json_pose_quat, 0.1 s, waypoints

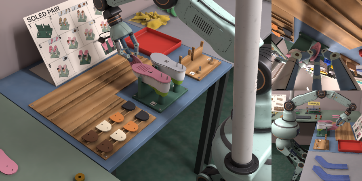R 494 -31 107, -56 0 -83, 0 -100 0, 0, tips 0 -10 146, 6 4 145, -5 4 146. Base. Camera -300 861 849, 52 -60 -61, -75 -66 1
{"arm": {"position": [0.494, -0.031, 0.107], "rotation": [0.000, 0.956, 0.002, -0.294], "gripper": 0.000, "thumb": [0.000, -0.010, 0.146], "index": [0.006, 0.004, 0.145], "middle": [-0.005, 0.004, 0.146]}, "base": [0.000, 0.000, 0.000]}

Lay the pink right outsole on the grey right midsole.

{"arm": {"position": [0.532, -0.031, 0.132], "rotation": [-0.001, 0.980, 0.003, -0.197], "gripper": 0.018, "thumb": [0.000, 0.011, 0.133], "index": [-0.014, -0.012, 0.128], "middle": [0.016, -0.013, 0.128]}}
